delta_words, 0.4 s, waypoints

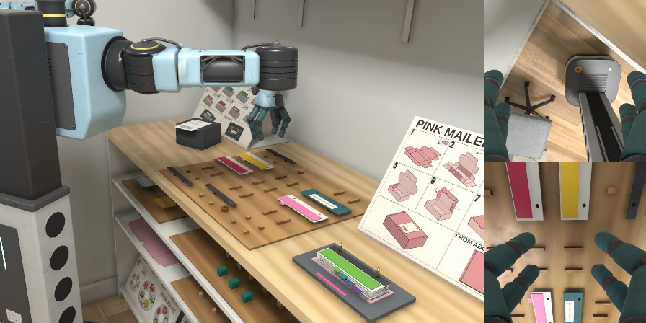R 91 405 1282, 0 100 -1, 85 1 53, 55, tips 19 -36 131, 19 35 131, -19 35 131, -19 -35 131. L -485 301 1480, 0 100 0, 92 0 -39, 112, tips 19 66 131, 19 -66 131, -19 -66 131, -19 66 131. Base. Camera 538, 1 36 93, 100 -4 0

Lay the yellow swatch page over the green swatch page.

R left 33 down 56 away 77 tipaway 1 open 1t500500500i500500500m500500500r500499500 L right 0 tipaway 0 B500500500
